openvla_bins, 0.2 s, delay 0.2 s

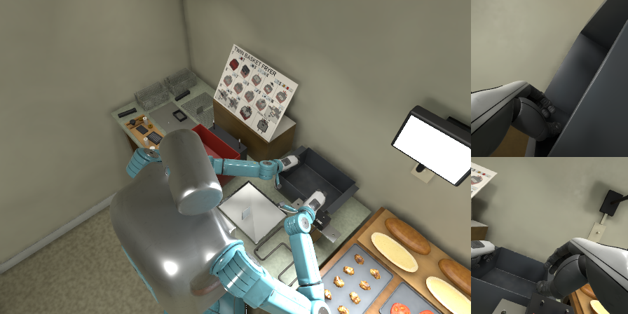R 307 165 1251, 14 6 99, 77 -64 -6, 26, tips 15 26 125, 21 67 125, 4 68 125. L 275 43 1528, 26 18 95, -80 59 11, 22, tips 16 -29 125, 21 -65 125, 5 -66 125. Base. Camera 2139, -1 -62 -78

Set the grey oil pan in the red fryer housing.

128 128 128 128 128 128 69 128 128 128 128 128 128 128 128 128 119 120 134 128 128 128 58 128 128 128 128 128 128 128 128 128 128 128 128
